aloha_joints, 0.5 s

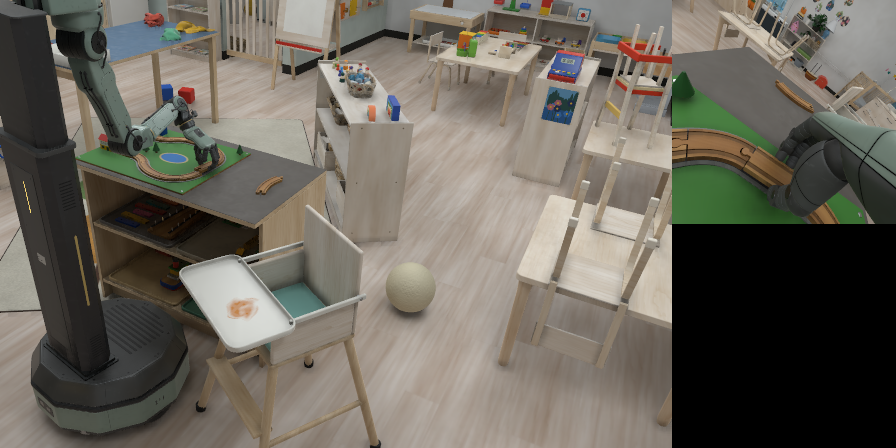R joints -20 15 85 -37 -103 92, 578 48 36, 0 0 -100, 18 -98 0, 35, tips 20 29 149, 31 83 150, 8 83 149, -13 52 67. Torso joints 673. Base. Camera -897 -1673 1095, 70 49 -51, 60 -79 7
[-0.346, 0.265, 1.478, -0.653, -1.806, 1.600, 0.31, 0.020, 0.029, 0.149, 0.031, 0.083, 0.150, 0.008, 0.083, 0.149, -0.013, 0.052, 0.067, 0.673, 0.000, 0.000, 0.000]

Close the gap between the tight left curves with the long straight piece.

[-0.345, 0.265, 1.462, -0.651, -1.793, 1.609, 0.18, 0.020, 0.041, 0.147, 0.030, 0.078, 0.149, 0.008, 0.078, 0.148, -0.013, 0.052, 0.067, 0.673, 0.000, 0.000, 0.000]
